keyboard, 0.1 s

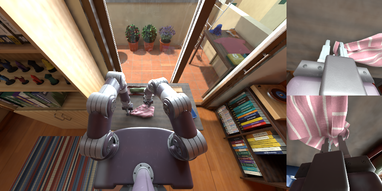R 50 878 443, 3 100 -6, -57 7 82, 27. L -140 878 379, 0 100 0, 100 0 -4, 27. Base. Head 0 57. Camera 894, 0 84 54, 100 0 0

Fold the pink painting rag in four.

R> x3 L> x3
